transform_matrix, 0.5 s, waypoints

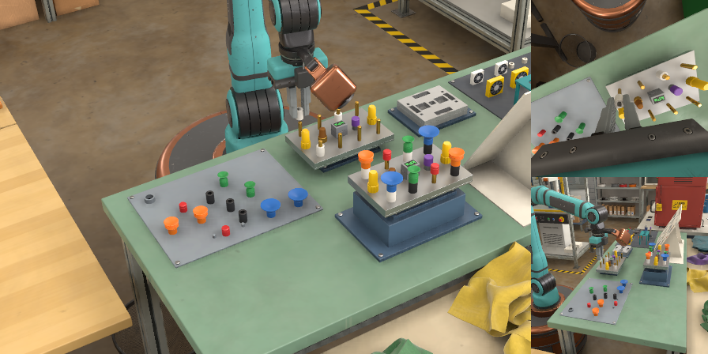R 577 61 99, 0 0 -100, -21 98 0, 14. Camera 2078 -114 1068, -80 5 -60, 11 99 -6
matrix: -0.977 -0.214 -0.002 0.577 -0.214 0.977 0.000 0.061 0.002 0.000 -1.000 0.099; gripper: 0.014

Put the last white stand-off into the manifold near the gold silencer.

matrix: -0.977 -0.214 -0.003 0.578 -0.214 0.977 0.000 0.061 0.003 0.001 -1.000 0.073; gripper: 0.009
